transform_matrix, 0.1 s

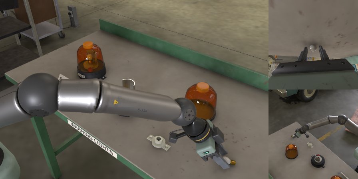R 531 -639 23, 32 -55 -77, 86 51 0, 40. Camera -7 -753 662, 60 52 -61, 65 -76 -2
matrix: -0.392 0.861 0.324 0.531 0.661 0.508 -0.552 -0.639 -0.640 -0.002 -0.768 0.023; gripper: 0.040

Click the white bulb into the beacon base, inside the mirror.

matrix: -0.390 0.862 0.325 0.533 0.660 0.508 -0.553 -0.642 -0.642 -0.001 -0.767 0.018
